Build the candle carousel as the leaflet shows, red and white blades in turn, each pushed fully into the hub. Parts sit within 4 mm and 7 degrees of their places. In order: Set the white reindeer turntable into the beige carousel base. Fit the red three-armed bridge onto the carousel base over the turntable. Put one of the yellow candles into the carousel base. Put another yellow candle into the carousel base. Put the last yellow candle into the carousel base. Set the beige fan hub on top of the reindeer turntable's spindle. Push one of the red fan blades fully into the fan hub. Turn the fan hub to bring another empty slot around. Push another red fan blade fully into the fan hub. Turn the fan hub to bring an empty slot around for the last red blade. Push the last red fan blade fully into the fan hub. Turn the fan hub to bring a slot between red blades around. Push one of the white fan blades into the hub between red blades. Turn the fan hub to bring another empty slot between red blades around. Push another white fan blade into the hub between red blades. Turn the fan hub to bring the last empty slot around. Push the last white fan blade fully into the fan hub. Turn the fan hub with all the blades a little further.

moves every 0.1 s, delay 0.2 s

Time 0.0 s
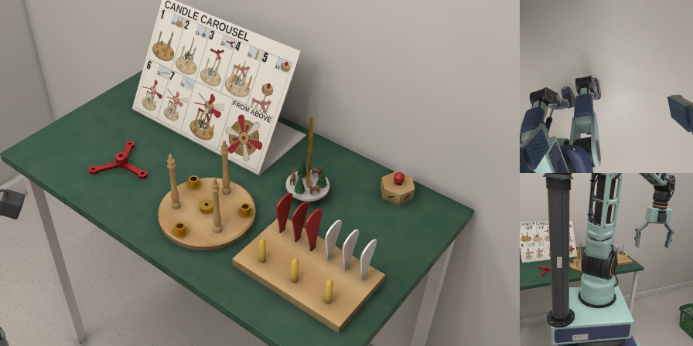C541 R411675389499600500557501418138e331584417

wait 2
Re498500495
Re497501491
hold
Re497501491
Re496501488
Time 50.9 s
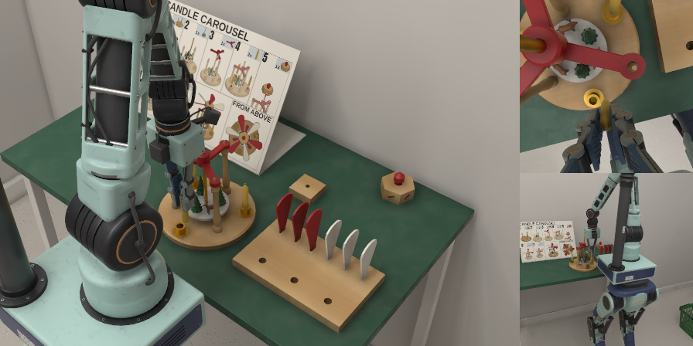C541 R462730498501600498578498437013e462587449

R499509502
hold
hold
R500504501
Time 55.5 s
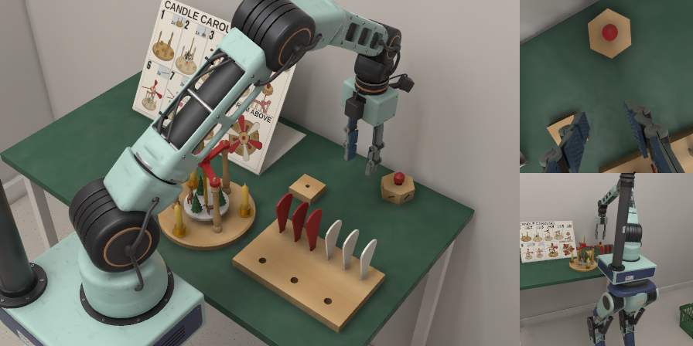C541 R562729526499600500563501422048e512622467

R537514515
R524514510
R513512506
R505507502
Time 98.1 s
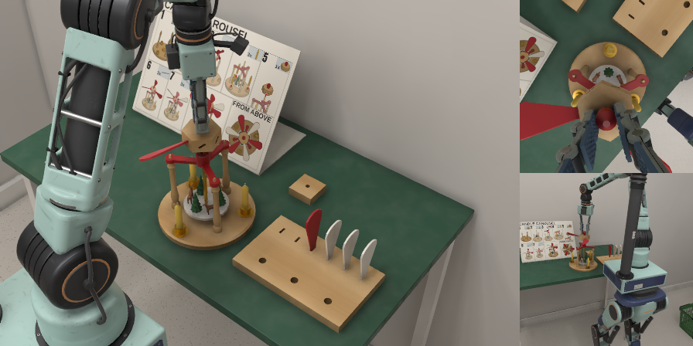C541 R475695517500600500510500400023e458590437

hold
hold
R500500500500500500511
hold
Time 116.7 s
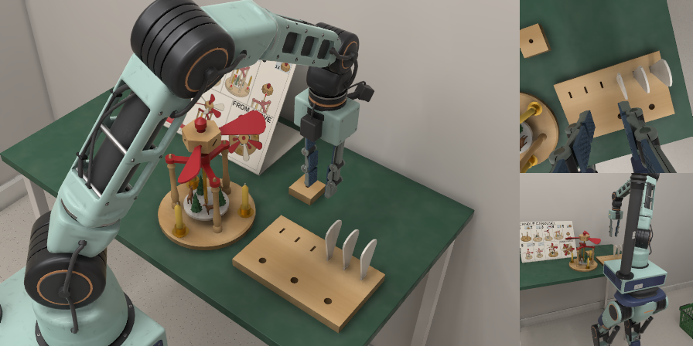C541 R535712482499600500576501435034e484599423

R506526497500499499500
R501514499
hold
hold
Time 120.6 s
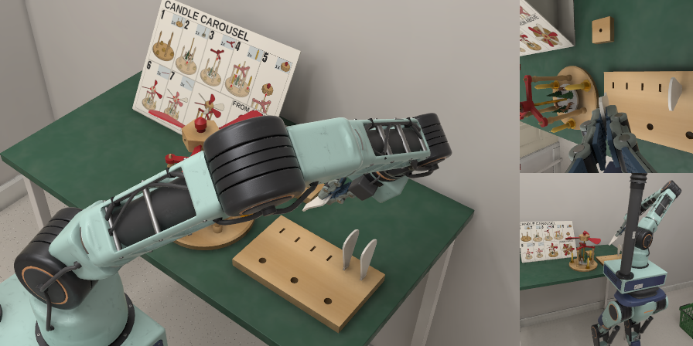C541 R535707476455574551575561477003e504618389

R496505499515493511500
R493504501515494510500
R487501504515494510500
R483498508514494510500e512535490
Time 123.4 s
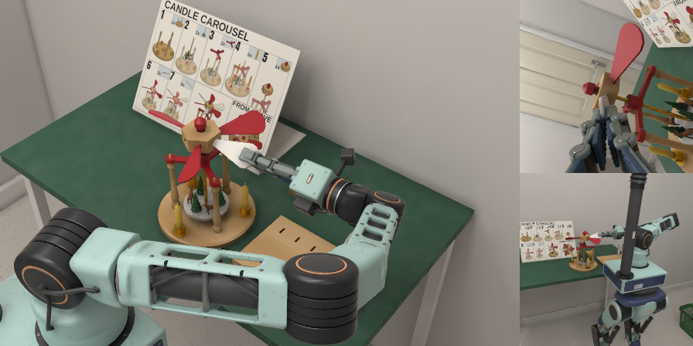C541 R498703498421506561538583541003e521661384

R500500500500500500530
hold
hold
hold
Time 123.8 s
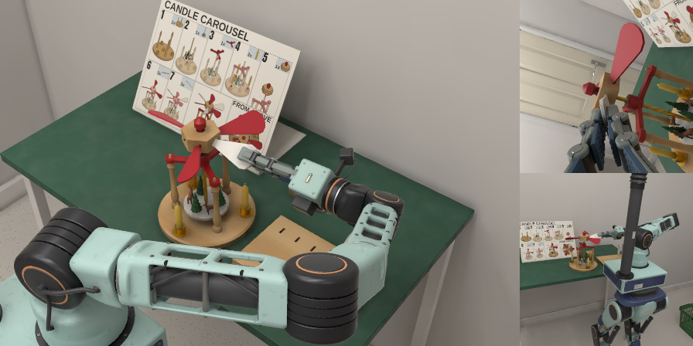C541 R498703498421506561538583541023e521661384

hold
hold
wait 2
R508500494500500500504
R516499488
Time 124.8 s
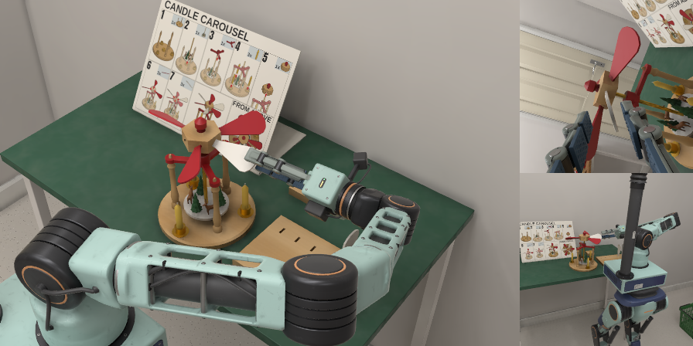C541 R507701492421510560541582540040e520658382

R519470485495494485500e491463505
R518466485495494484500
R516463487494494483500
R512463490494493483500
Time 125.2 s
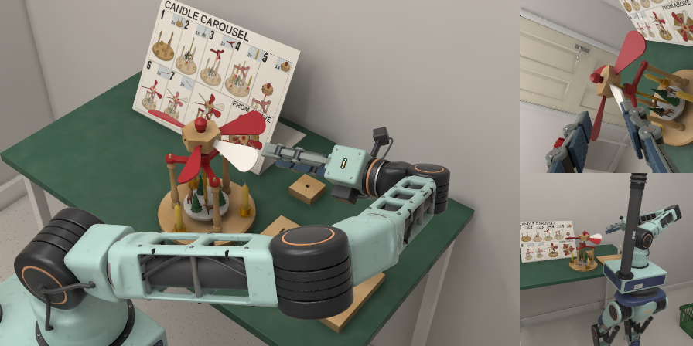C541 R515688485421532552555574538040e517643384

R505464496495493483500
R497467501495494483500
R488473508494494484500
R480478514494493484500
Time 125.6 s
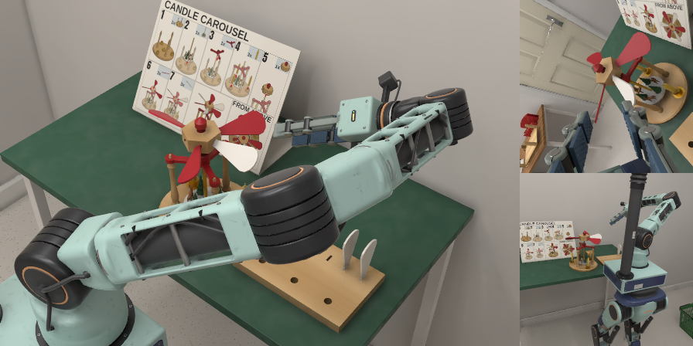C541 R517674483427554542568563538040e509625390

R473485519494493483500
R469489523495494483500e475468518
R465495526495494483500e475471520
R464501527495494484500e474474523
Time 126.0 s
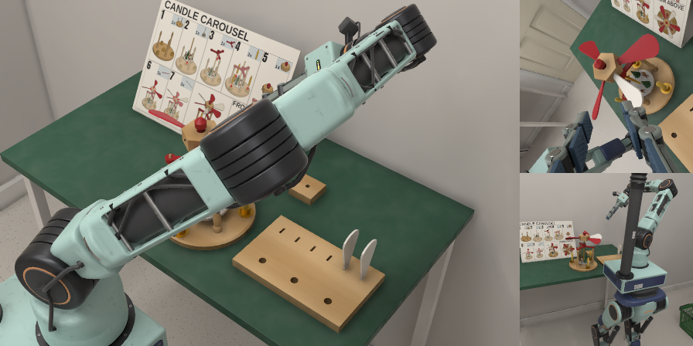C541 R506667491440575530579547540040e498610398

R463507528494494483500e473476526
R465512527494494483500
R467517526495494483500
R471521524495495483500
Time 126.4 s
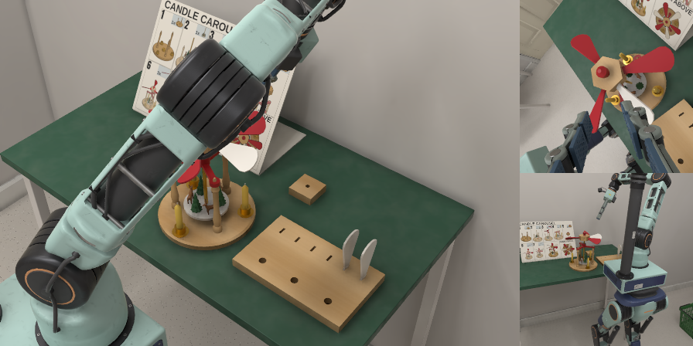C541 R489670505462591516585528545040e487599410

R475524521495495483500
R479525519496494484500
R483524515496494484500
R487522512496495485500
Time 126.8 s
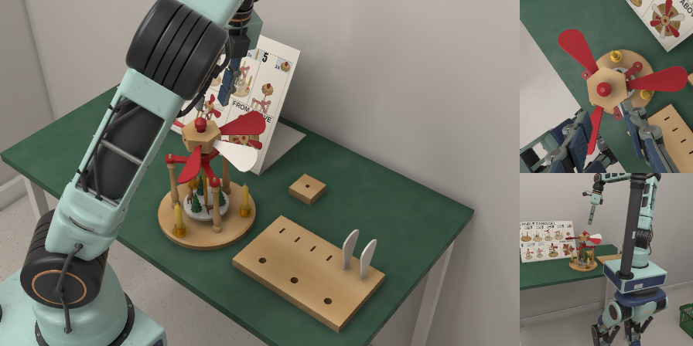C541 R479680513482598506585512551040e479595423

R490520508497497489500
R495520505499498494500
R499521501
R500520500
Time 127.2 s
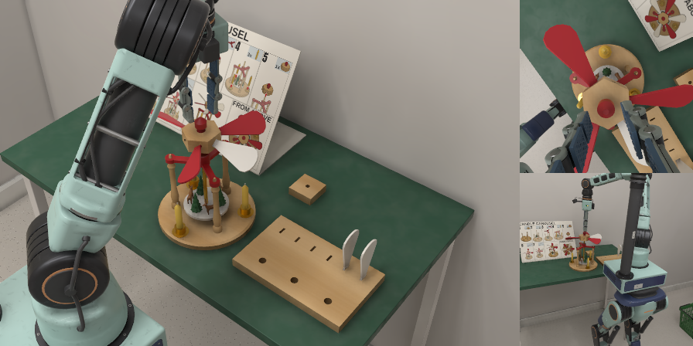C541 R475690517499600500583501555040e475595432

R500513500
hold
hold
hold
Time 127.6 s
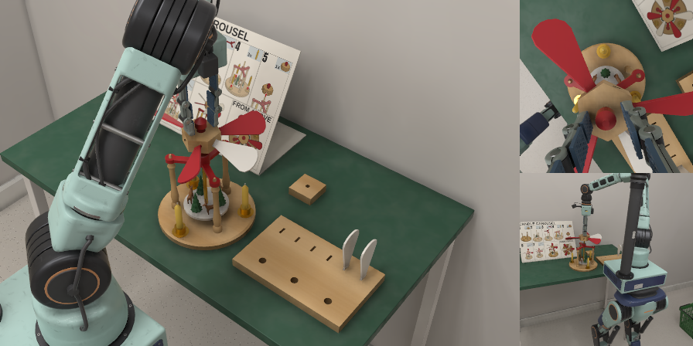C541 R475695517499600501583500555040e476596433

R500500500500500500478
hold
hold
hold
hold
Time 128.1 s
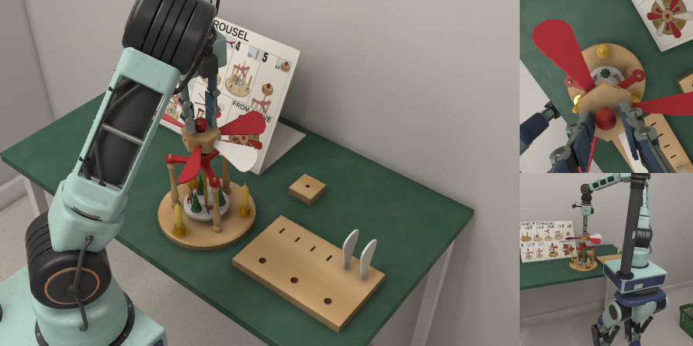C541 R475695517499600501583500555023e476596433

hold
R500500500500504500500
R500499500499512499500
R499498500499523499500e492497502
R499498500500536500500
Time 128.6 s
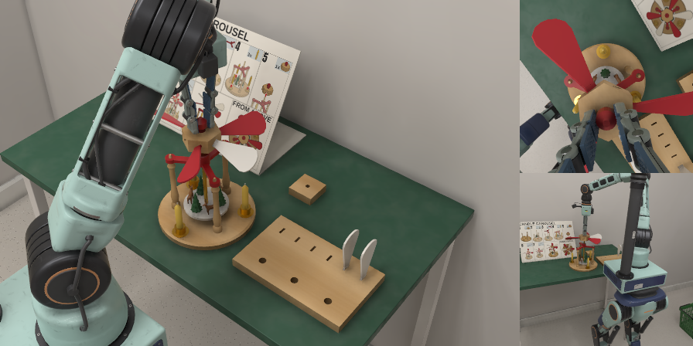C541 R475695516499600501586500551023e475596434

R500499500500545500500
R500500500500548500500
R500500500500547500500
R500499500501548501500e489496501
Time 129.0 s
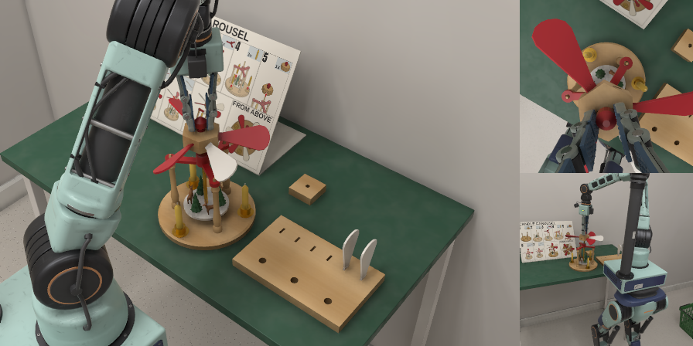C541 R475695517500600500600500497023e469593435

R500499500501547501500
R500499500500547500500
R499500500500547500500
R500500500500547500500
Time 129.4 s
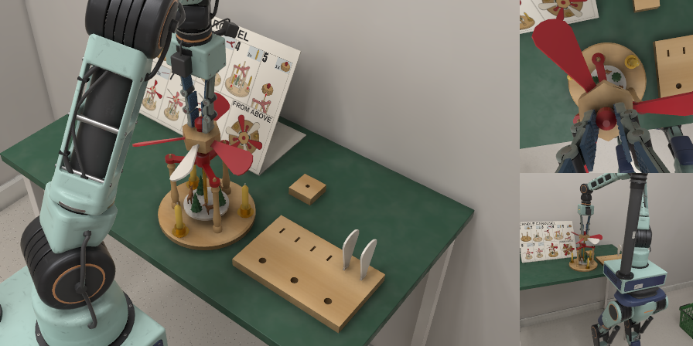C541 R475695516500600500572500431023e464592436

R500500500500541501500
R500501500500529501500
R501501500500517500500
hold
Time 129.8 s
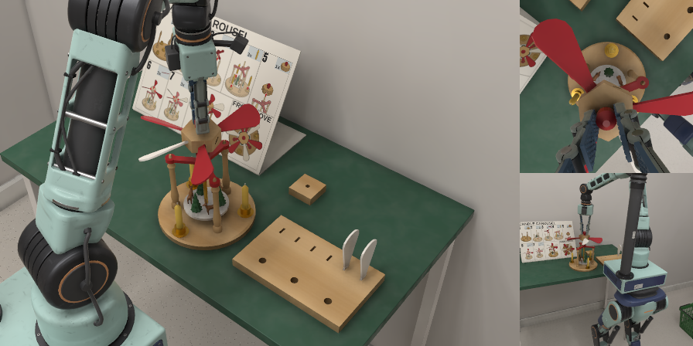C541 R475695516500600500512500401023e461591437

hold
R500500500500500500500
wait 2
R500500500500500500511
hold
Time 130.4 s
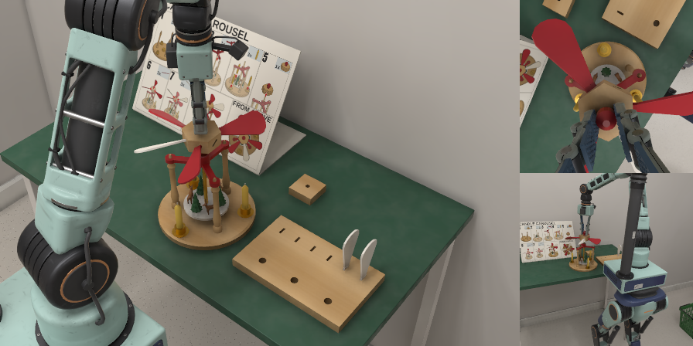C541 R475695516500600500506500400023e460591437

hold
hold
hold
hold
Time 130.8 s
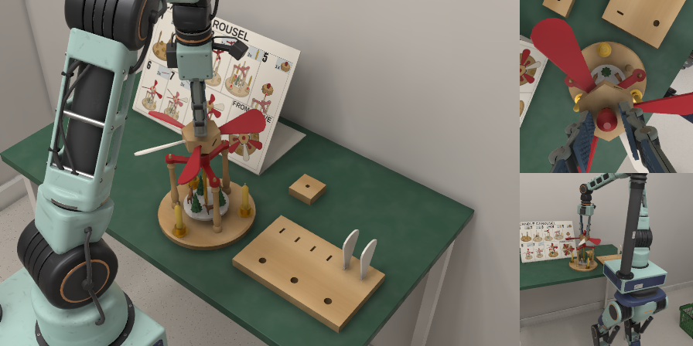C541 R475695516500600500506500400034e460591437

R500490500
R500480500
R504479497500499500500
R510484494500497500500
R523488487500494500500e502498489
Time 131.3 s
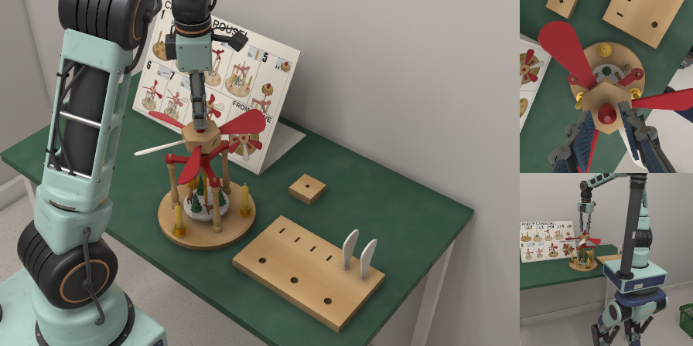C541 R475689516500600500507500400034e458590435

R534491480500492500500
R542494474500491500500
R545496473499490499500
R547497472499490499500
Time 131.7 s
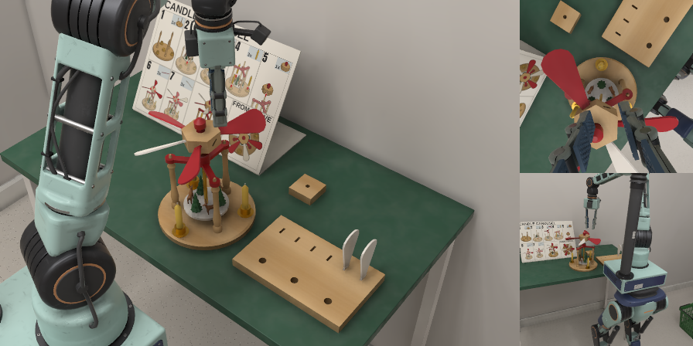C541 R492684506500600500520501402034e459588429

R548500472500489500500
R548506472500488500500
R547512473499486499500
R543519476499484499500e524507494
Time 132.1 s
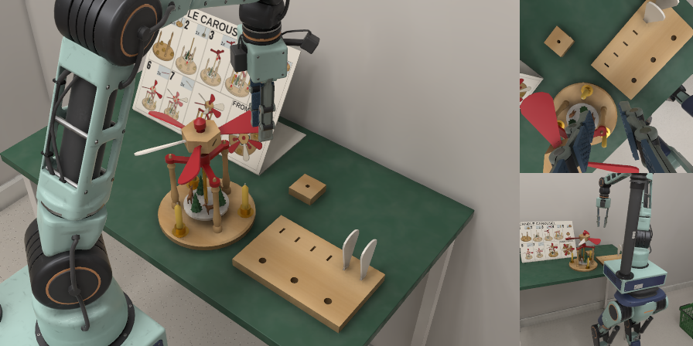C541 R512686494499600500537501407034e463589425

R541526477499482499500
R539530478500482499500
R538530478500483499500
R537532477500484499500
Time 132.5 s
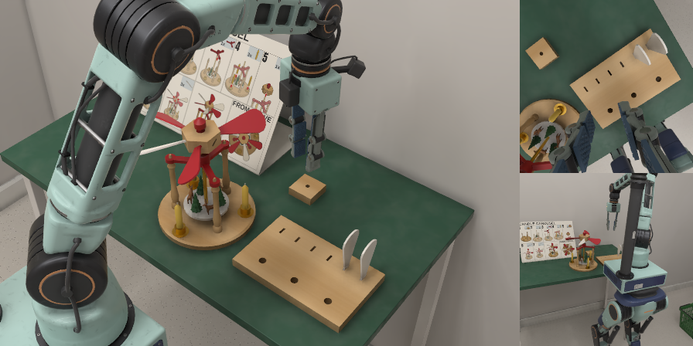C541 R530697484500600500560500420034e474593423

R536534478500485499500
R528537483500488499500
R520538489500491499500
R511534494500495499500e520515499
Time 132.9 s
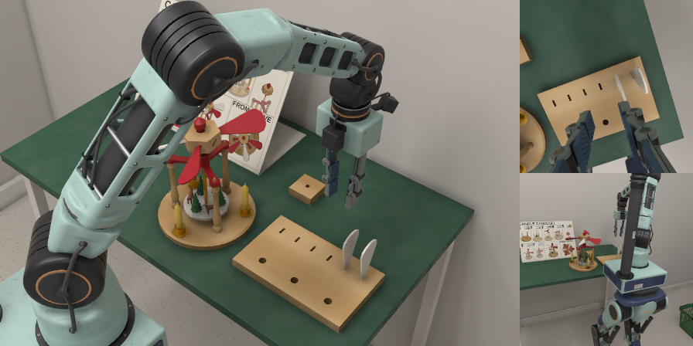C541 R543710476499600500574501433034e487600421

R504526498500498499500
R500514500
hold
hold
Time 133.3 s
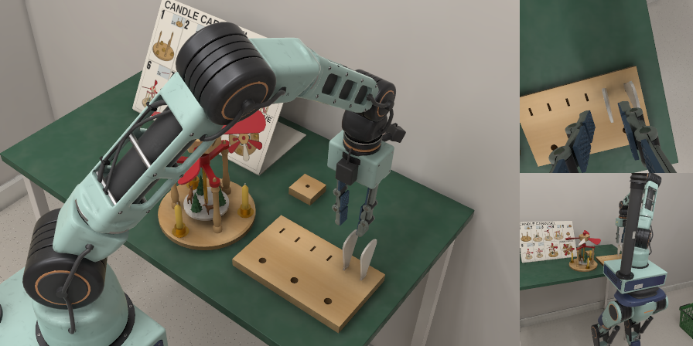C541 R545722474500600500578500437034e493605421

hold
R500510500500500500486
R500521500
R500525500
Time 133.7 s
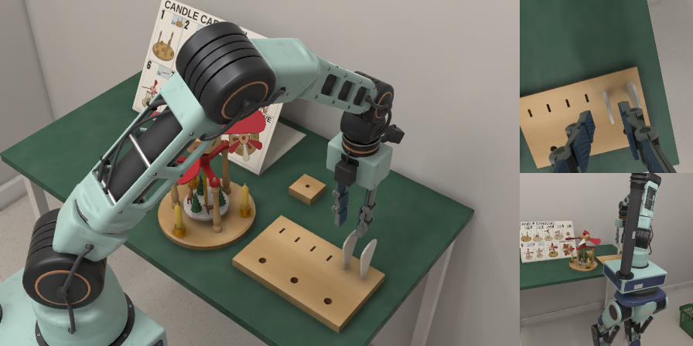C541 R545725474500600500578500437028e494605421

R500522500
R500514500
hold
hold
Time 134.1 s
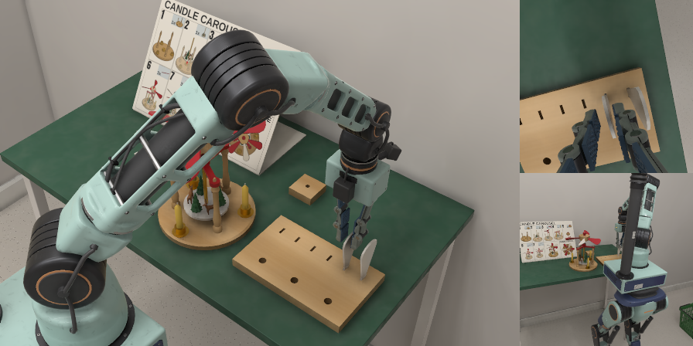C541 R545733474500600500578500437020e498609423

hold
hold
hold
R500500500500500500480
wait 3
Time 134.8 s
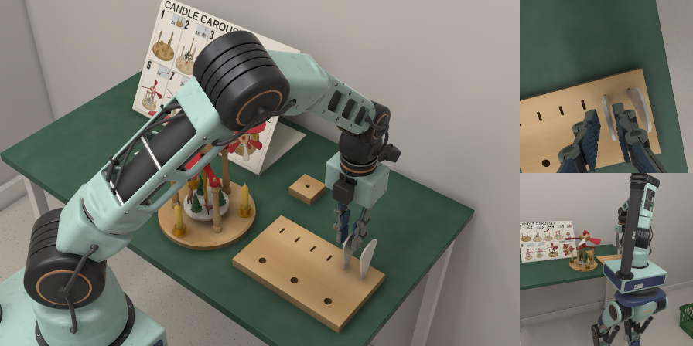C541 R545733474500600500578500437013e497609423

hold
hold
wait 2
R500491500
R500482500
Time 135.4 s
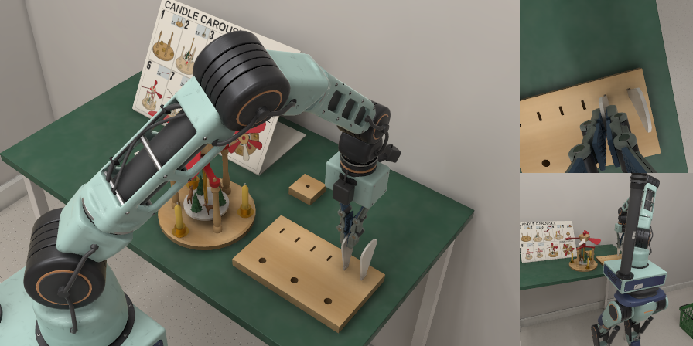C541 R545733474500600500578500437003e497609423

R498480500502499502500
R496482499505498504500
R495482499509496506500
R493479499512495508500
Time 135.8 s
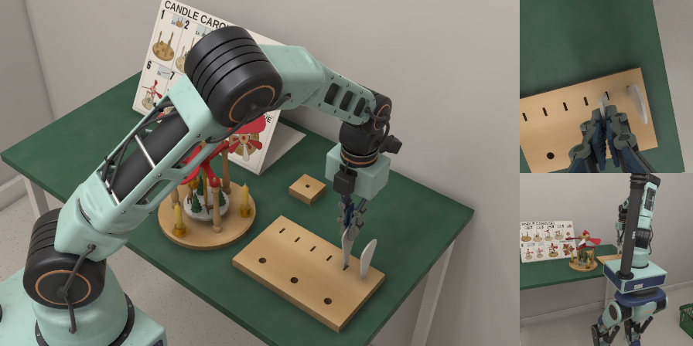C541 R545726474499600502578503438003e495606420

R492477499514494510500
R491476498515493510500e505505464
R491477497515494510500
R491479497515494510500
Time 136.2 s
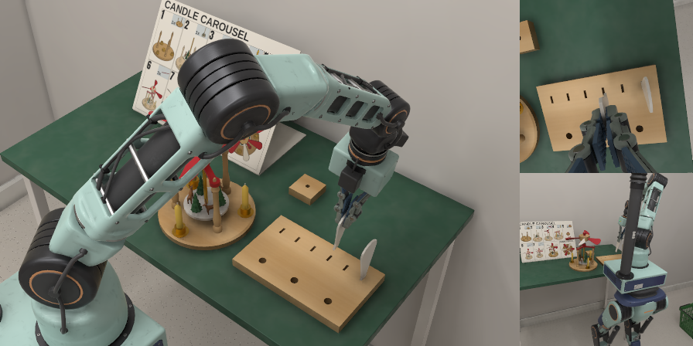C541 R541716474486597520581523447003e495605406

R492483497515493511500
R493486497515493511500
R494490496515494510500
R494493497514494510500
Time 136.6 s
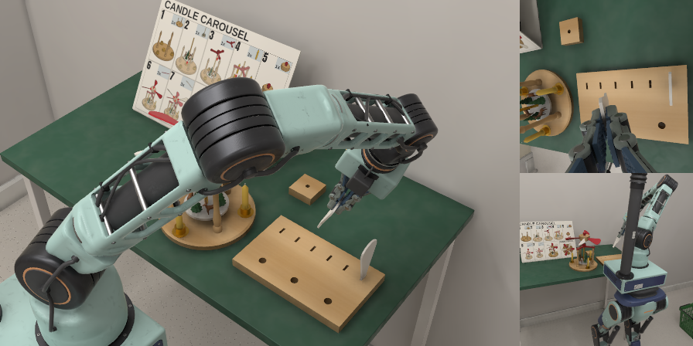C541 R538707473470587539581545462003e498611393

R492495498514493510500
R492498500515493510500
R489499503515494510500
R486500506515494510500
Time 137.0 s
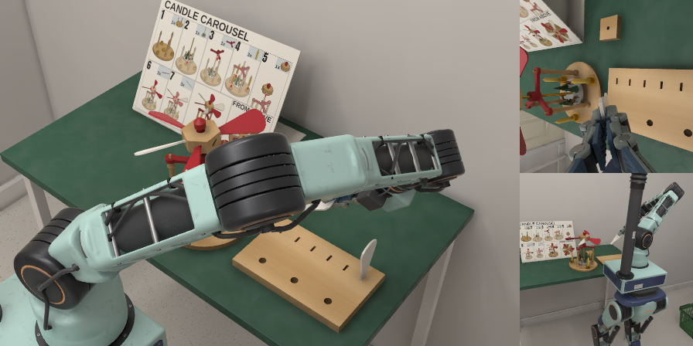C541 R535704472453571553576563482003e504621384

R482500511515494510500
R479500514514494509500
R475499518514493509500
R471498521515493510500
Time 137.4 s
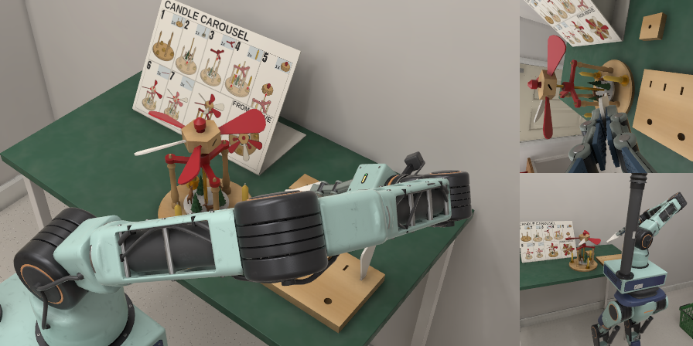C541 R528704475439550562566575505003e511634379

R471498523515494510500
R472498522514494510500e513536501
R473498521513494509500
R476499519512495508500
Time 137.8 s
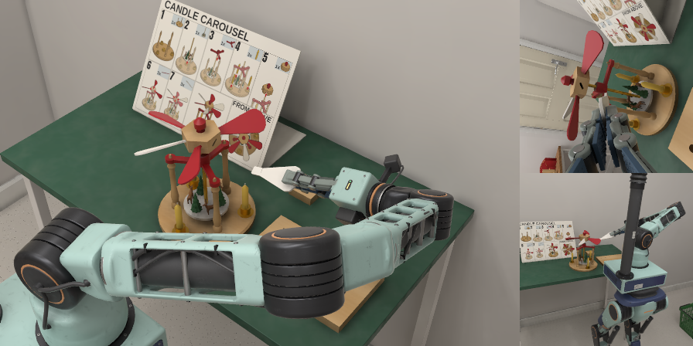C541 R515703485427526563553580528003e517649380

R480500515508497505500
R485500512504499502500
R492500506
R498500502
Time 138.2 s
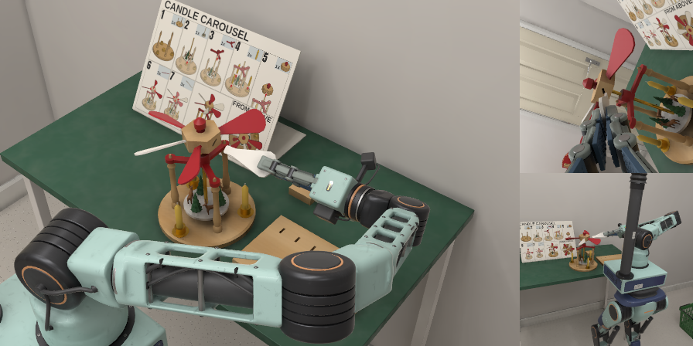C541 R505702493421509561543579544003e520658382

hold
R500500500
hold
R498500501500500501500
R497500502499500502500
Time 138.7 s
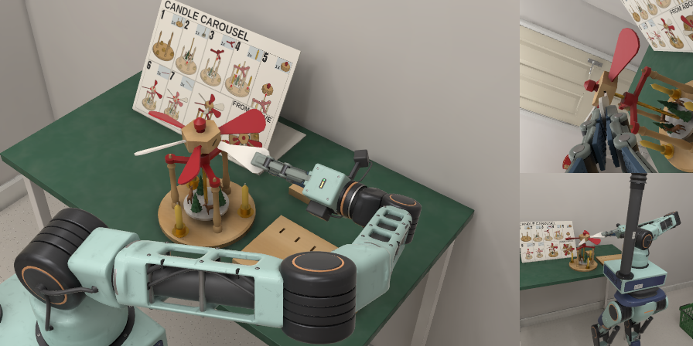C541 R504702494421509561543579544003e520658382

R495500504
R494500505
R493501505
R493501505500500501500
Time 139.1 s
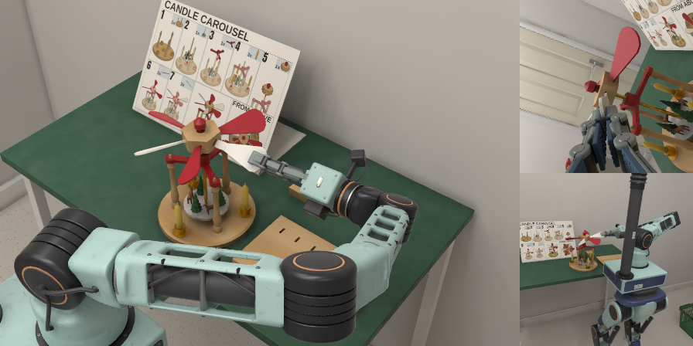C541 R502702495421508561541580543003e520658383

R493502505499500503500
R493503506498500504500
R494502505
R495501504
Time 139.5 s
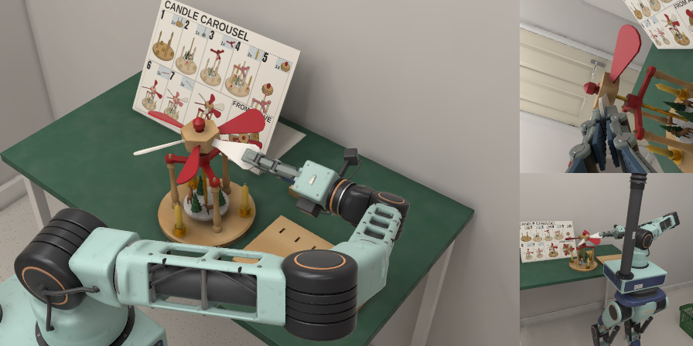C541 R499703498421506561538583542003e521659384

hold
hold
R499500500499500500500
hold
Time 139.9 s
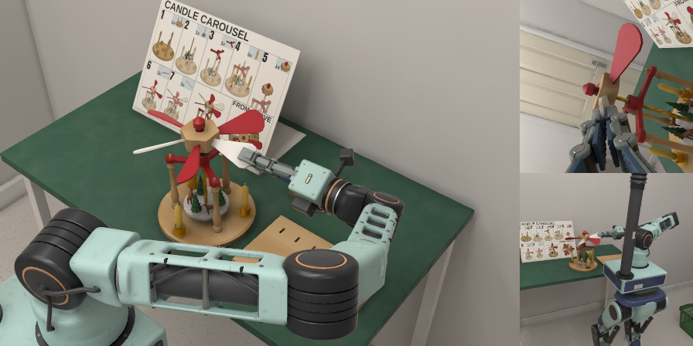C541 R498704498421506561538583542003e521660384

R499500500500500500530
hold
hold
hold
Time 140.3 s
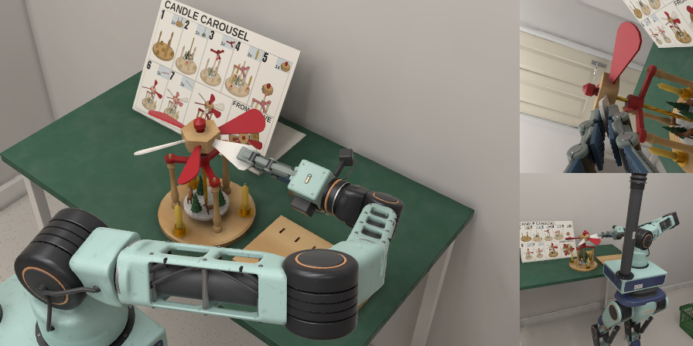C541 R498704498421506561538583541018e521659384

hold
hold
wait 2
R508500495500500500504
R516499488
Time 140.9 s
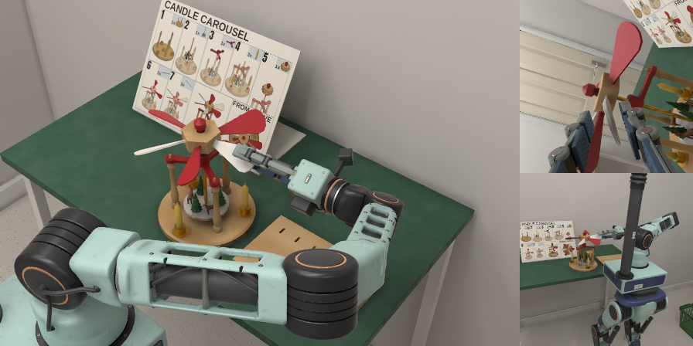C541 R498703498421506561538583541036e521659384

R521497483500500499500
R523496482499499498500
R523494483498498494500
R521491485497497490500
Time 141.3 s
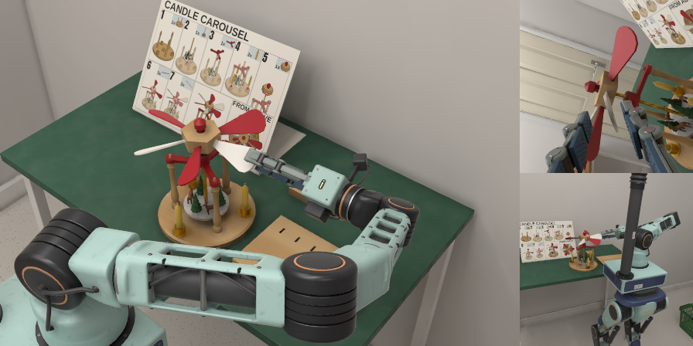C541 R508702491421509560540582541040e520658383

R518487487496495487500
R516484489495494485500
R512481492495495484500
R509477493495495483500
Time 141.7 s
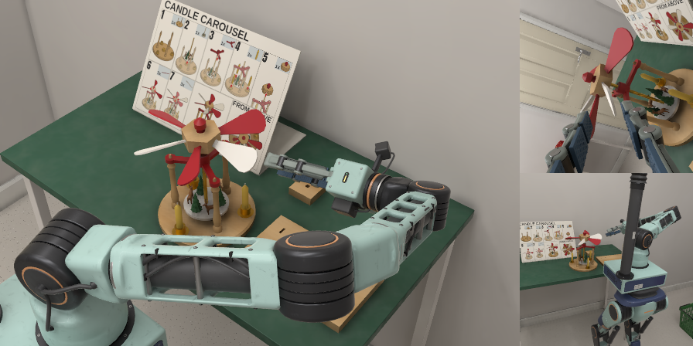C541 R516696485421529554554575539040e518647385

R504475496495494484500
R500472499495494484500e485465510
R495470503495494484500e482464510
R490468505495495484500e478461512
